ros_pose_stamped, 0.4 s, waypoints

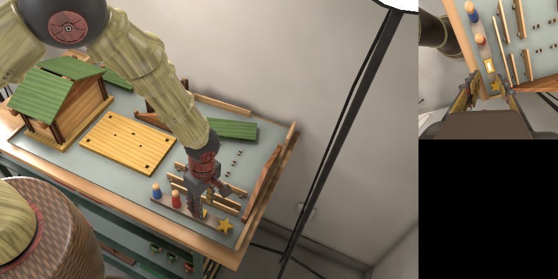R 454 -219 120, 0 0 -100, 100 1 0, 42. Base. Camera 95 -572 1025, 47 43 -77, 68 -73 0
pose: {position: {x: 0.4543, y: -0.2188, z: 0.1201}, orientation: {x: -0.702, y: -0.712, z: 0.001, w: 0.001}}
gripper: {position: 0.0425}
base: {forward: 0.0000, left: 0.0000, turn_left: 0.000}

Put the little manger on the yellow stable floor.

pose: {position: {x: 0.4592, y: -0.1968, z: 0.0951}, orientation: {x: -0.597, y: -0.802, z: -0.002, w: 0.001}}
base: {forward: 0.0003, left: 0.0000, turn_left: 0.000}
